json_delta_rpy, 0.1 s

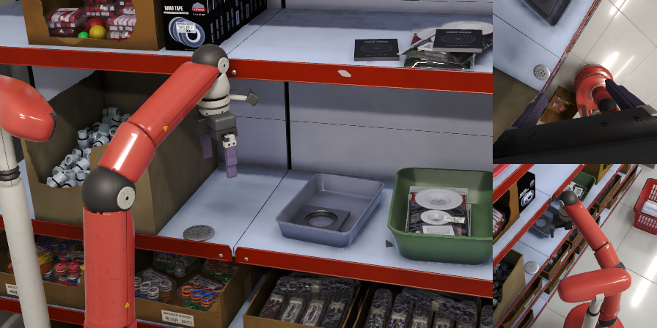R 376 155 257, 2 0 -100, 4 -100 0, 110. Camera -219 -1343 981, 37 83 -41, 90 -43 -6

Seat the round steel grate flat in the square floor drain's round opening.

{"arm": {"position": {"x": -4.5, "y": 10.6, "z": -20.0}, "rotation": {"roll": 0.4, "pitch": -1.8, "yaw": 3.7}}}
